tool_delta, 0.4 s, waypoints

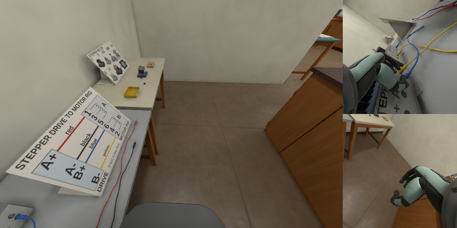R 456 265 126, 0 100 0, 4 0 100, 14, tips 14 21 91, 14 58 92, 5 37 62. L -545 538 -286, -11 95 30, -5 30 -95, 9, tips 15 -24 91, 15 -55 92, 5 -37 62. Base. Camera 599, 0 71 70, 100 0 0

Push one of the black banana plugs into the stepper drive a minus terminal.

R500500500500500500501t500500500m500499500 L504463485497514501499t500500500i500500500m500500500 B500500500
